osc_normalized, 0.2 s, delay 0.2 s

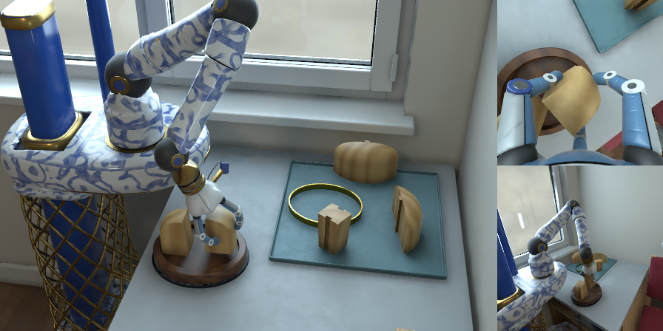R 315 -172 107, 37 18 -91, 51 -86 3, 54, tips 0 -38 146, 27 15 145, -32 18 146. Base. Camera 613 -1321 1112, -16 80 -57, 98 18 -2

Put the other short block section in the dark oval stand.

[-0.002, 0.000, -0.055, 0.000, 0.000, 0.000, 0.45, 0.000, 0.000, 0.000, 0.000, 0.000, 0.000, 0.000, 0.000, 0.000, 0.000, 0.000, 0.000]
